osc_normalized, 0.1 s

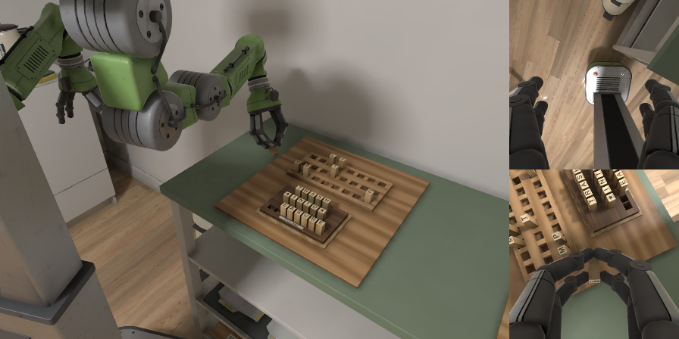R 466 -345 120, -38 -33 -86, -66 75 0, 0, tips 18 -7 146, 18 6 146, -18 14 147, -18 -14 147. L 360 148 192, 0 0 -100, 0 -100 0, 126, tips 18 74 147, 18 -74 147, -18 -74 147, -18 74 147. Base. Camera -405 -518 665, 79 21 -58, 24 -97 -2

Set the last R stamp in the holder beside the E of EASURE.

[0.008, -0.006, -0.001, 0.036, -0.053, -0.094, 1.00, 0.000, 0.000, 0.000, 0.000, 0.000, 0.000, 0.000, 0.000, 0.000, 0.000, 0.000, 0.000, 0.000, 0.000, 0.000, 0.000, 0.000, 0.000, -1.00, 0.000, 0.000, 0.000, 0.000, 0.000, 0.000, 0.000, 0.000, 0.000, 0.000, 0.000, 0.000, 0.000, 0.000, 0.000]
